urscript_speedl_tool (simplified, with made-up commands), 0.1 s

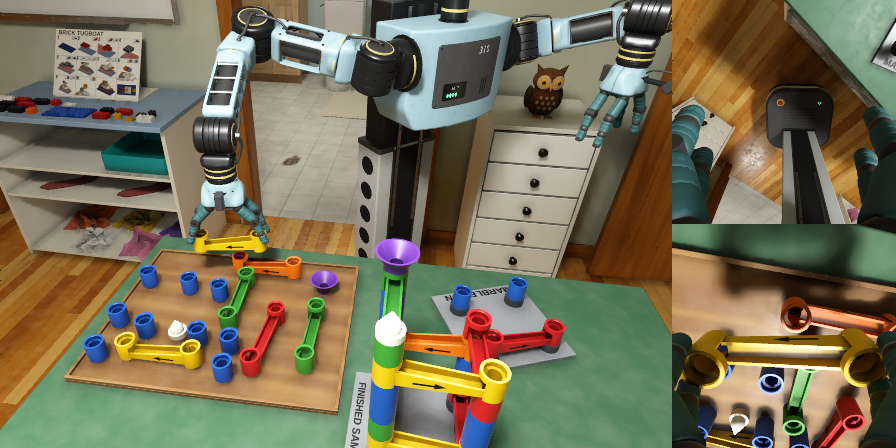R -218 545 779, -1 100 0, 100 1 4, 112, tips 19 -73 126, 19 74 126, -19 74 126, -19 -74 126. L 560 355 884, 0 100 0, -84 0 -54, 112, tips 19 66 131, 19 -66 131, -19 -66 131, -19 66 131. Base. Camera 661, 0 55 83, 100 -1 0

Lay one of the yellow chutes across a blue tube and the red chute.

right: speedl(in_tool([-0.107, 0.182, -0.006, 0.00, -0.01, -0.70]), a=5)
right: rq_move(0)
right: set_thumb([0.000, 0.000, 0.000])
right: set_index([0.000, 0.000, 0.000])
right: set_middle([0.000, 0.000, 0.000])
right: set_ring([0.000, 0.000, 0.000])
left: speedl(in_tool([0.000, 0.000, 0.000, 0.00, 0.00, 0.00]), a=5)
left: rq_move(0)
left: set_thumb([0.000, 0.000, 0.000])
left: set_index([0.000, 0.000, 0.000])
left: set_middle([0.000, 0.000, 0.000])
left: set_ring([0.000, 0.000, 0.000])
set_base([0.000, 0.000, 0.00])
